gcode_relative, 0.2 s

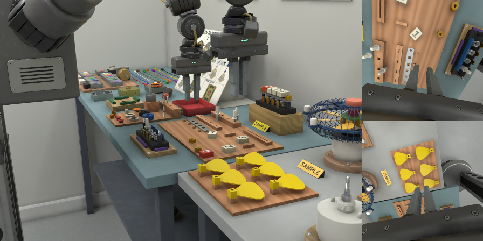R 450 -350 1073, 0 0 -100, -100 -7 0, 8. L 475 38 974, -1 0 -100, -100 -8 1, 18. Base. Camera 69 -1175 1274, 28 92 -28, 95 -30 -3

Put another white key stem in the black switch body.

T1 G91 G1 X0.0 Y0.0 Z0.0 A0.0 B0.0 C0.0 S9.1
T2 G91 G1 X52.1 Y3.3 Z-5.2
